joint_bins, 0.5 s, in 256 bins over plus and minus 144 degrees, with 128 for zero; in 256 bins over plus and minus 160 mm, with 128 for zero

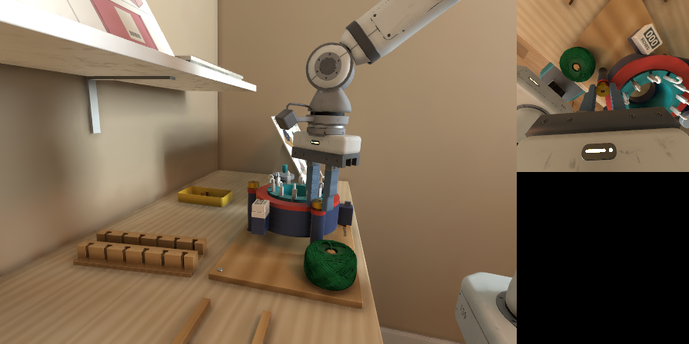R joints -1 2 126 0 52 121, 428 5 905, 0 0 -100, 86 -51 0, 25. Torso joints 359. Base. Camera 362 482 1060, 36 -91 -22, -93 -37 3

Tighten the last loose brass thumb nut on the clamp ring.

128 128 128 128 128 149 0 128 128 128 128
